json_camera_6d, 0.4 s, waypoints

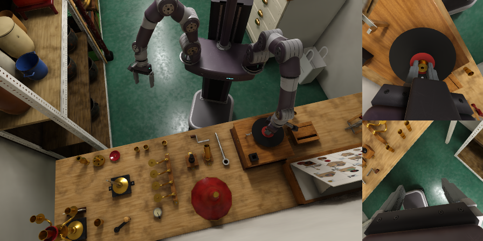R -219 -224 1263, 0 76 66, -92 -26 30, 94. L 488 55 1172, 5 40 92, 63 -72 28, 24. Base. Camera 1289, -5 -40 -92
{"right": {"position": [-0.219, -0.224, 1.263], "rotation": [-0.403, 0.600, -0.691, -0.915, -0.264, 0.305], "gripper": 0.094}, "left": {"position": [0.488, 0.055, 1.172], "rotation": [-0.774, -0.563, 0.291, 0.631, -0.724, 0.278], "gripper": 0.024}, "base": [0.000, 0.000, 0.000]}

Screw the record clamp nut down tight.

{"right": {"position": [-0.219, -0.224, 1.263], "rotation": [-0.403, 0.599, -0.692, -0.915, -0.264, 0.304], "gripper": 0.094}, "left": {"position": [0.489, 0.056, 1.172], "rotation": [-0.392, -0.831, 0.395, 0.918, -0.384, 0.102], "gripper": 0.019}, "base": [0.000, 0.000, 0.000]}
